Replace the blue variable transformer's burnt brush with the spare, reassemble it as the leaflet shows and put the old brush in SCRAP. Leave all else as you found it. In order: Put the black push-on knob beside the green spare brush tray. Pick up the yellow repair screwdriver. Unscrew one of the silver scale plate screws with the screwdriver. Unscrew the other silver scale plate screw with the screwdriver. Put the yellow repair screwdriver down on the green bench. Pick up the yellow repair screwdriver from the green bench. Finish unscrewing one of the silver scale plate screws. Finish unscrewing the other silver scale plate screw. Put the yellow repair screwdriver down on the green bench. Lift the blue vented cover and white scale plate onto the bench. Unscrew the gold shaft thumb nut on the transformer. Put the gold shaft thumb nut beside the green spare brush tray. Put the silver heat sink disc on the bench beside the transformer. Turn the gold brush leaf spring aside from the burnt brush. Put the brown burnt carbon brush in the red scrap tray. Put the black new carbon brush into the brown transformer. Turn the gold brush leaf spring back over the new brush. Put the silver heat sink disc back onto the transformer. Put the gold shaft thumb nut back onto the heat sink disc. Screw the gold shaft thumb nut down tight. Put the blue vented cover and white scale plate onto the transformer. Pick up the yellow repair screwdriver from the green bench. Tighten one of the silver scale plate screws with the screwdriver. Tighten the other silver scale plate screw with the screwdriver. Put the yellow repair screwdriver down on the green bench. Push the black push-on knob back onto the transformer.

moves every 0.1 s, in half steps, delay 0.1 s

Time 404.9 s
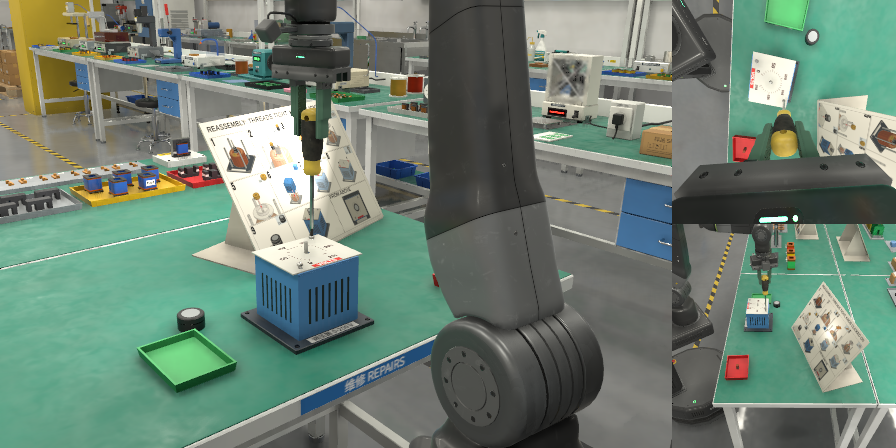C519 R491548491500600500417500556031e527476406

hold
R500502498500504500500
R500502498500520500500
R500504498500544500500
R500504498500578500500
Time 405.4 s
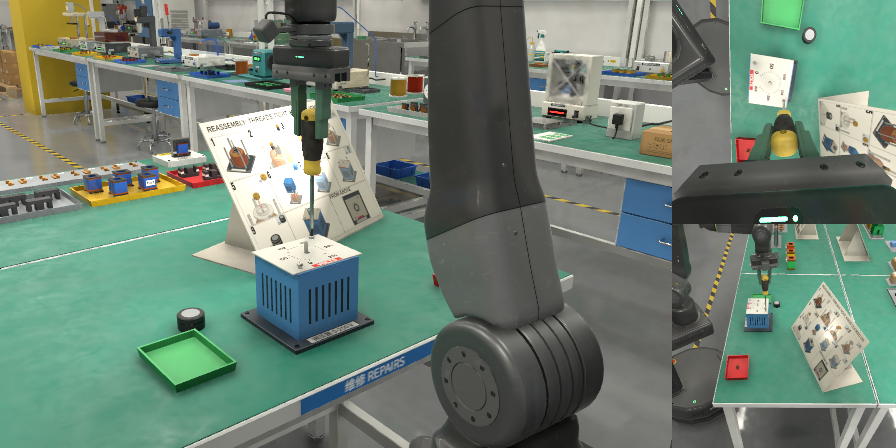C519 R491548491500600500423500564031e527476406

R500504498500606500500
R500504500500618500500
R498504500500620500500
R498504500500622500500
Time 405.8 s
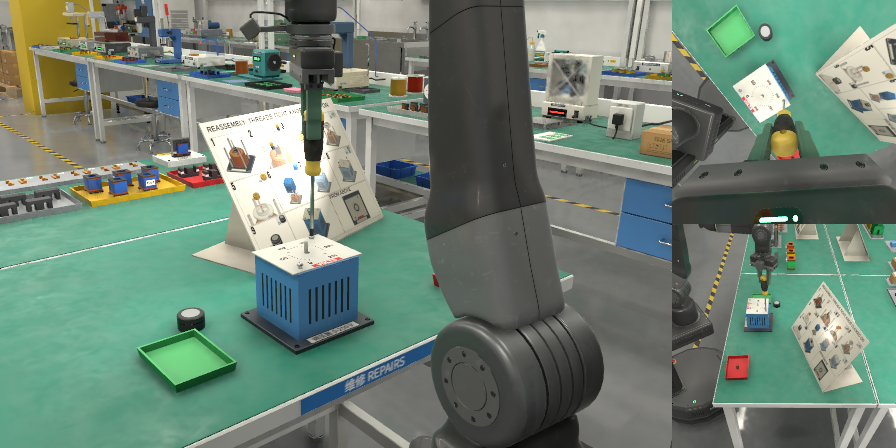C519 R491548491500600500488500599031e527476406

R500504500500622500500
R500502500500622502500
R500502500500622502500
R500502500500622500500
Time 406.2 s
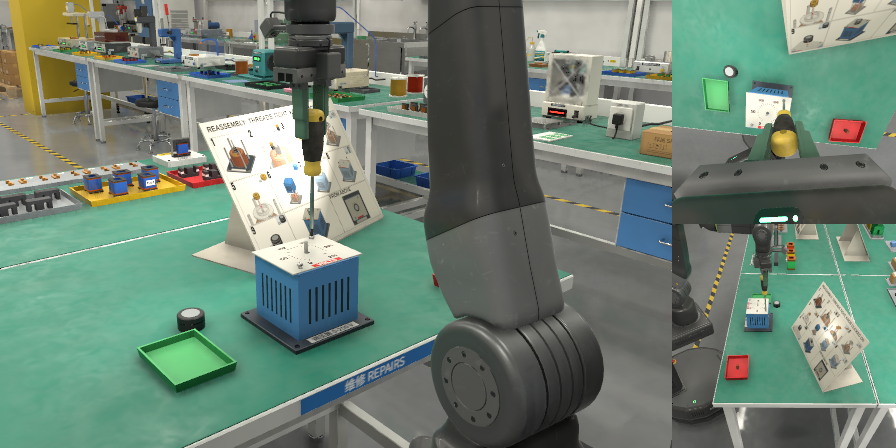C519 R491548491500600500570500571031e527476406

R500502498500622500500
R500502498502622500500
R500502498502622500500
R500502500500622500500
